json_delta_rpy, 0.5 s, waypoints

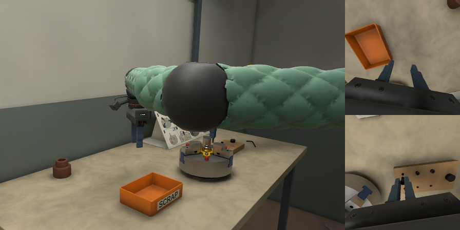R 801 -115 89, 1 0 -100, 10 -99 0, 11. L 850 350 152, 0 0 -100, 87 -50 0, 46. Base. Camera 208 1048 451, 57 -80 -21, -81 -59 5

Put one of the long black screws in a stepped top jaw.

{"right": {"position": {"x": -27.1, "y": 98.3, "z": 73.4}, "rotation": {"roll": -0.1, "pitch": 0.5, "yaw": 15.2}, "grip": 0.00}, "left": {"position": {"x": 0.2, "y": 0.3, "z": -0.2}, "rotation": {"roll": 0.1, "pitch": 0.0, "yaw": 0.0}}}
